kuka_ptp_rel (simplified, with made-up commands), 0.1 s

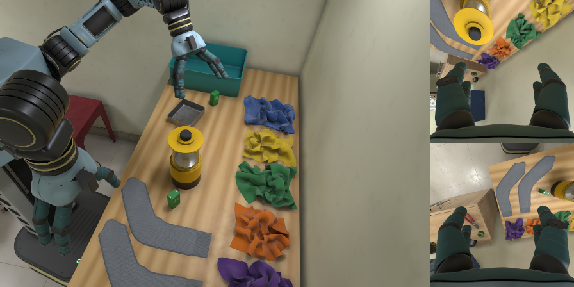R joints 141 13 -137 44 -36 108 109, 533 -201 398, 0 0 -100, 0 100 0, 112, tips 19 -66 131, 19 66 131, -19 66 131, -19 -66 131. L joints 140 52 -112 91 112 -74 -91, 560 230 371, 52 -24 -82, 58 80 13, 112, tips 19 66 131, 19 -66 131, -19 -66 131, -19 66 131. Torso joints 620. Base. Camera 796 -346 847, -19 63 -75, 92 38 8

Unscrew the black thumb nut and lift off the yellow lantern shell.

R: PTP_REL {A1 0.03, A2 0.05, A3 -0.01, A4 0.12, A5 0.00, A6 -0.06, A7 0.03}
L: PTP_REL {A1 -1.39, A2 -4.32, A3 -1.05, A4 -4.33, A5 2.15, A6 -3.20, A7 -8.15}
